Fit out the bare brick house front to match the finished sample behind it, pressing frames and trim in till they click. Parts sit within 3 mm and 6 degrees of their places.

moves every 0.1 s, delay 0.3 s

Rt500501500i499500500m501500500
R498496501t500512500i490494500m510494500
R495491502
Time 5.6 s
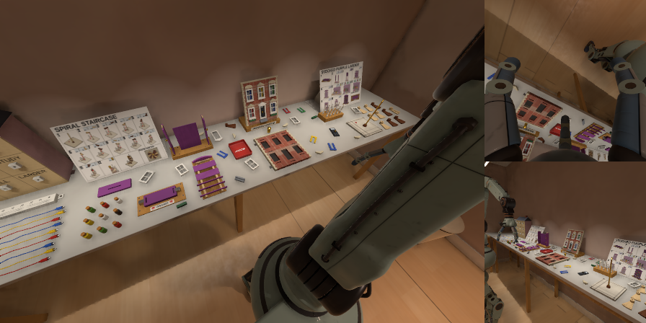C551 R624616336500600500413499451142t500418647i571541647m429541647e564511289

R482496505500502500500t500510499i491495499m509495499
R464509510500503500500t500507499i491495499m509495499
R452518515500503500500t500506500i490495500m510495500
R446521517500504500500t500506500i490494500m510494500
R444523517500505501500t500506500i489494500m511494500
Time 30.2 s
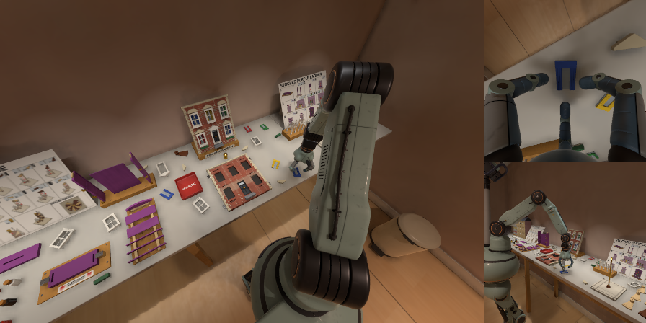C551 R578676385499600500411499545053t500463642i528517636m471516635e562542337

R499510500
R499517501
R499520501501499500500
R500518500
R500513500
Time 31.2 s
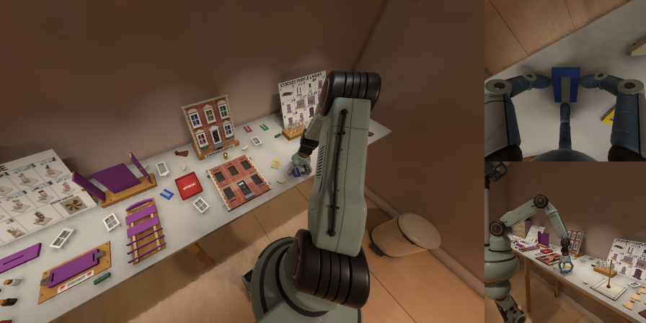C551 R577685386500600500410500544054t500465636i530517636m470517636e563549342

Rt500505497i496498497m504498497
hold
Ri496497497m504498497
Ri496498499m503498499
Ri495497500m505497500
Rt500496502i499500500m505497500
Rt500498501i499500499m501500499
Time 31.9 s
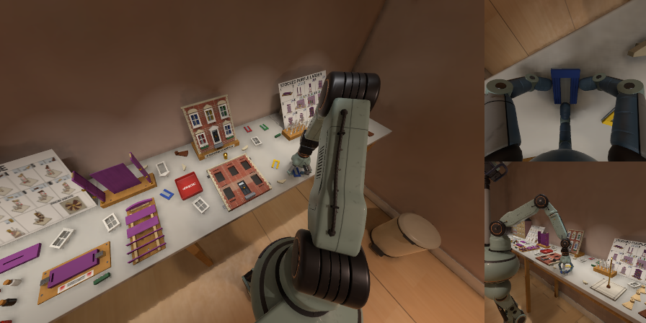C551 R577686385500600500410500544045t500470633i527515633m473515633e563549342

R500501500t500501500i497498498m502499498
Rt500503499i495497497m504498497
Ri496497498
Rt500503499i496497499
hold
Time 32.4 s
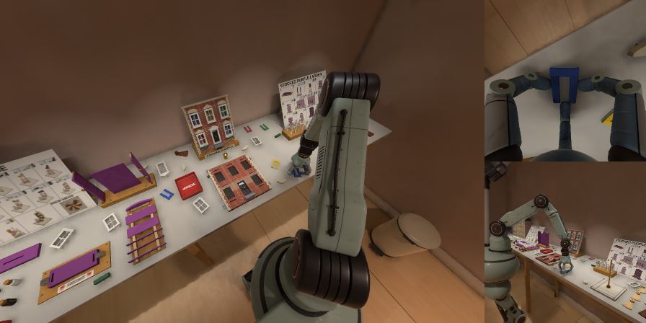C551 R577686385500600500410500544042t500468633i524514632m477513632e563549342

Rt500503499
hold
hold
R500493500
R498484500500502500500
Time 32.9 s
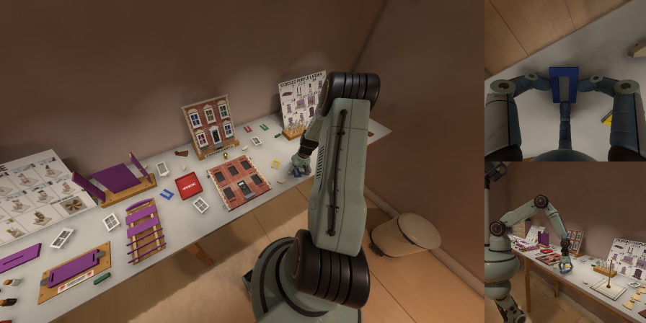C551 R577686385500600500410500544040t500469633i523514632m477513632e563549342

R491476497500512500500
R483473494500524500500
R477480492499533500500
R473491491499538500500
R472498492499540501500
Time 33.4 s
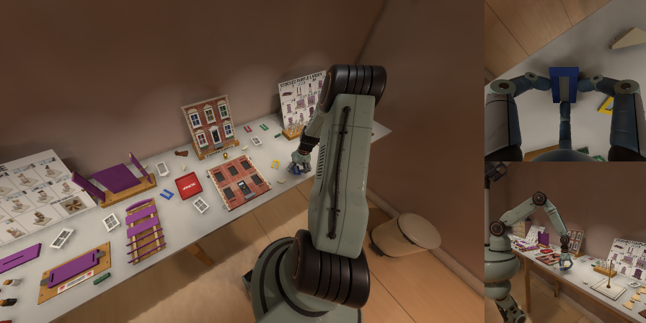C551 R574678385500600501417500555040t500469633i523514632m477513632e561544339

R471500491500541501500
R471500491500541500500
R471500491500542500500
R472500490499541500500
R472500491499541501500
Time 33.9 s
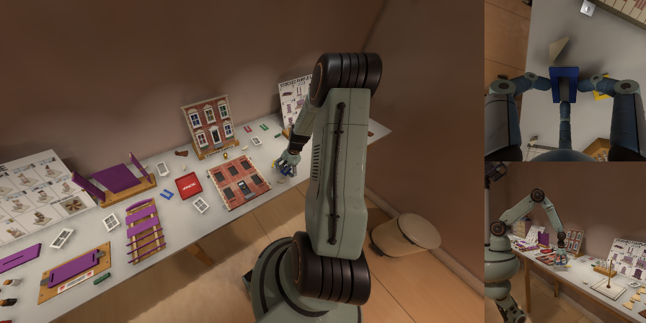C551 R559674380501600500476500597040t500469633i523514632m477513632e552538335

R471500491500541501500
R471500491500541500500
R471500490500541500500
R472500491500541500500
R472500491499541500500
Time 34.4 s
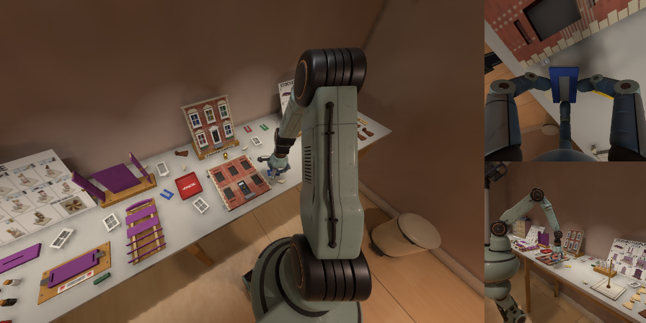C551 R543674375500600499552501586040t500469633i523514632m477513632e543536334

R472501491499541500500
R472503491500540500500
R475506492500535500500
R485511495500522500500
R495514498
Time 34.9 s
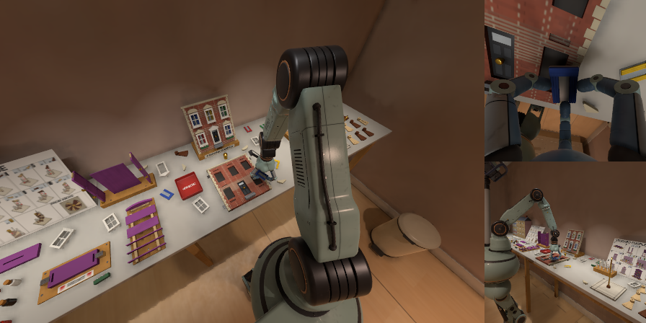C551 R528675369501600498597500524040t500469633i523514632m477513632e533534332

R499509500500502500500
R500503500i496498498m503498499
hold
hold
R500500500498499499500
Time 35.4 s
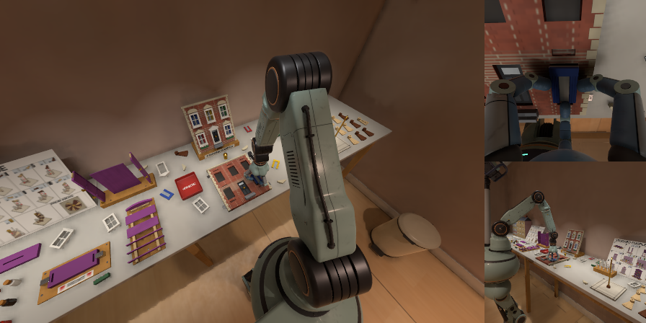C551 R522680368501600498600499497040t500469633i523514632m477513632e528538333

R500500500495499498500
R500500500493499497500
R501501500492499496500
R501503500
R500504500498500499500
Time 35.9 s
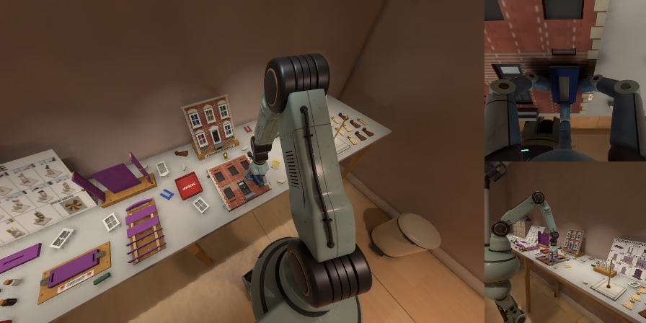C551 R522680367503600493600497498040t500469633i523514632m477513632e528539334

R499503500
R499502501
hold
hold
hold
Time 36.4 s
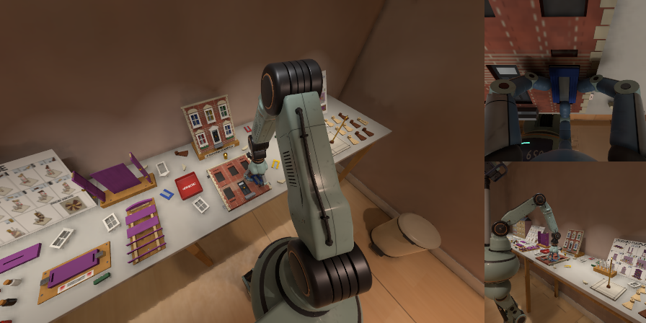C551 R522681367506599486600494499040t500469633i523514632m477513632e527542337

Rt500501500i498498499m502499499
Rt500501500i499500500m501500500
Rt500498503i502501500m498501500
Rt500496506i504502501m496502500
Rt500495506i504502501m496502500
hold
Rt500493505m498501500
Rt500493503
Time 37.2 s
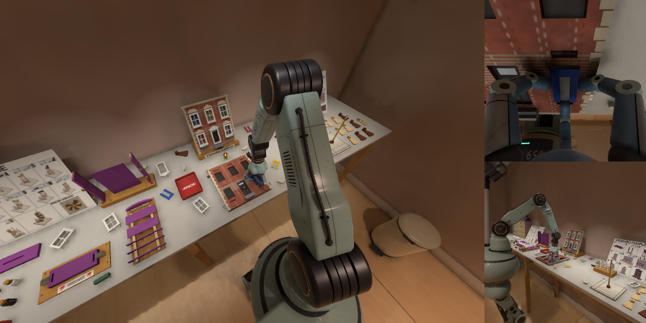C551 R522681368506599486600494499043t500469634i525516632m476514633e527542337

Rt500491503
Rt500494500
Rt500492500
Rt500493500
Rt500493501
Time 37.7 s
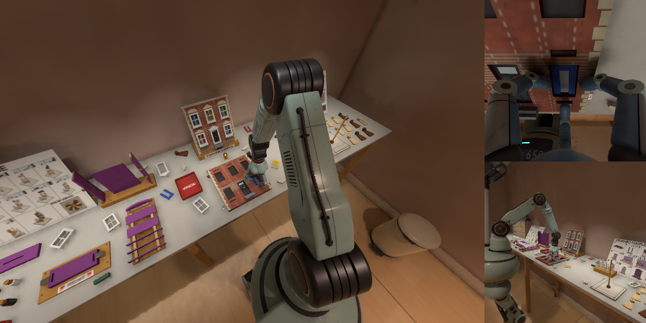C551 R523680368505599487600494499048t500468635i527517633m472516633e527541336

Rt500495501
Rt500496501
Ri501500501
Rt500498501
hold
Rt500499501
hold
Rt500500501i501499501
hold
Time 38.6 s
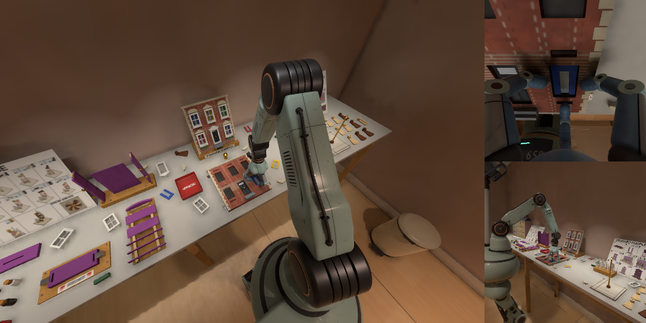C551 R522681368506599487600494499051t500463633i527517633m472516633e527541337

Rt500500501
Rt500501501
hold
hold
Ri502499501
Rt500501500
hold
hold
Ri502500502
hold
hold
hold
hold
Ri503501502
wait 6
Ri503502502
hold
hold
Rt500499501
hold
Ri504502502
hold
hold
hold
R500501500t500498500
R500500500
R500498500
R501492501t500502502
R503484503500502500500t500503502i502501502m499501501
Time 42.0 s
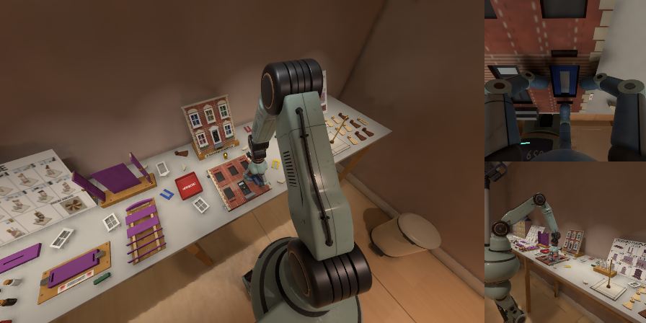C551 R522680367506599487600494499051t500464634i528517634m472516633e527541336

R512483512502510500500t500502502i500500502m497502504
R526488526505523499500
R536494537506532499500
R540498541506535500500i500499500
R540500540507535500500
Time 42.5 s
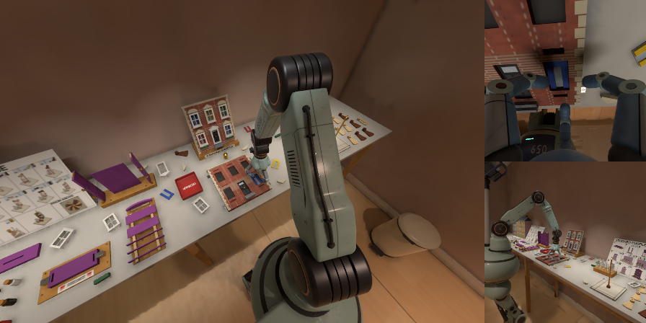C551 R526674372505599488599494488054t500466636i531519637m470517635e529538334

R538500538506534500500t500499501
R530503530505526501500
R518507518503515500500
R507508507502507500500
hold
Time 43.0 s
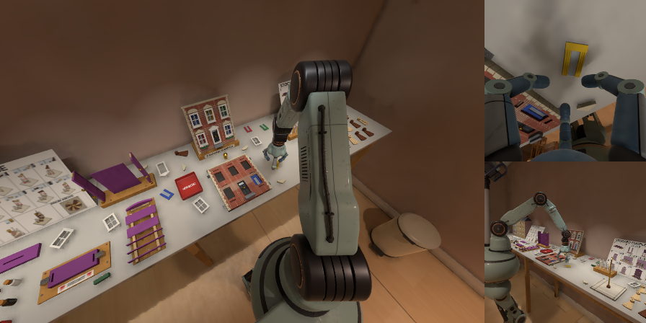C551 R547673393500600497572498430055t500465637i531518637m469518637e543542339

R500501500
hold
hold
R500507500
R500514500500499499500
R500520500
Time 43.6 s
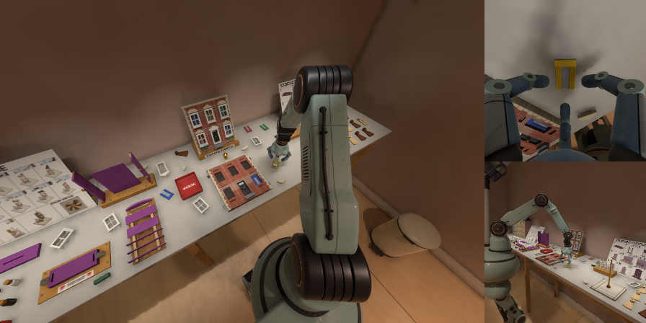C551 R550676396499600500564500424055t500465637i531518637m469518637e546546342

R500521500
R500517500
R500510500
hold
hold
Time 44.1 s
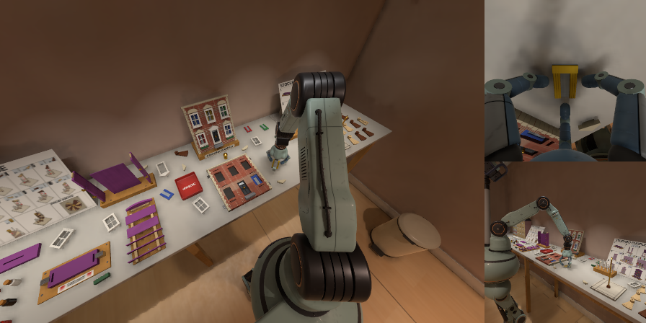C551 R550684396500600500565500424055t500465637i531518637m469518637e546551345

Rt500502499i495497497m505497497
Rt500505497
Rt500505497
Ri497498498m503498498
Ri495497499m505497499
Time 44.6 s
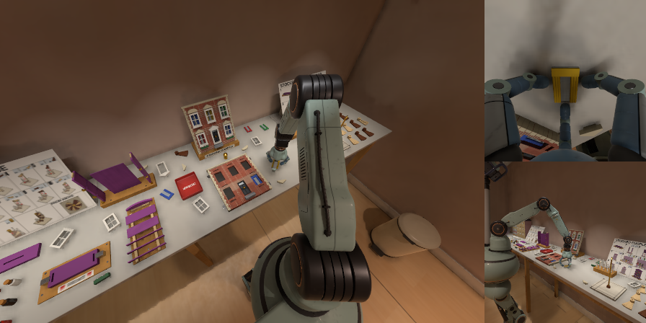C551 R550685397500600500565500424051t500466635i529516635m471516635e546552346

Rt500496503i499500500m505498500
Rt500498501i498499499m501500499
Rt500502500i496498498m502499498
Rm502499498
Rt500504498i495497498m503498498
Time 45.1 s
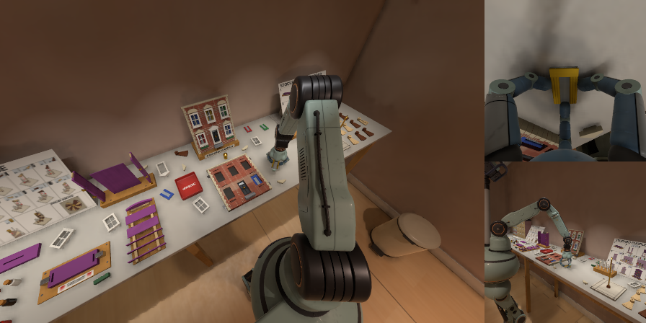C551 R550686396500600500565500424042t500469633i525514633m476513633e546552346

Rt500503499m503498499
Ri496497499
hold
R500499500
R500493500
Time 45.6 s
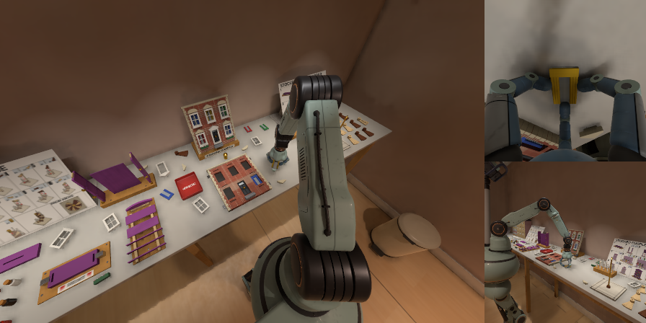C551 R550686396500600500565500424041t500470632i524514632m476513632e546552346

R497484500500499500500i497496498
R484475496500494500500
R468473492499487500500
R454481489499482499500
R444492487500478499500
